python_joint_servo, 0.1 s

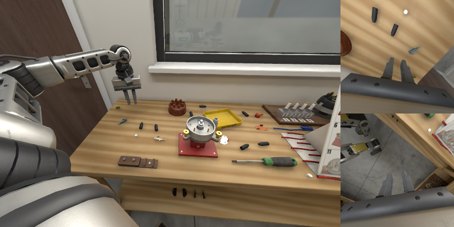R joints 131 73 -109 123 -69 101 -29, 330 -300 187, 0 0 -100, 98 -21 0, 26. L joints 115 80 -110 93 -85 94 -122, 402 468 106, 0 -1 -100, -72 70 -1, 20. Torso joints 377. Base. Head 34 38. Camera 112 48 403, 65 44 -61, 56 -83 0
right.servo_j([2.293, 1.278, -1.909, 2.142, -1.209, 1.762, -0.498])
right.gripper.move(0.026)
left.servo_j([2.004, 1.394, -1.927, 1.619, -1.485, 1.635, -2.124])
left.gripper.move(0.020)
torso.move(0.377)
base.move(0.000, 0.000, 0.000)
head.move(0.592, 0.662)

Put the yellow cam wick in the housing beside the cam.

left.servo_j([1.970, 1.404, -1.927, 1.502, -1.507, 1.616, -2.086])
